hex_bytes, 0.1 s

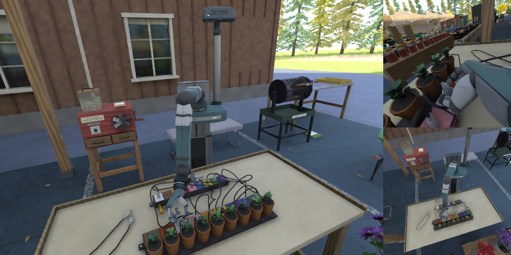R -68 648 579, 44 59 -68, -84 0 -54, 2, tips 17 35 106, 18 57 108, 6 46 62. Base. Camera 712, -2 37 93, 100 5 0

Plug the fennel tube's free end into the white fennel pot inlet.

8007FA8237D789A820FFF800800800800800800800800800800800800
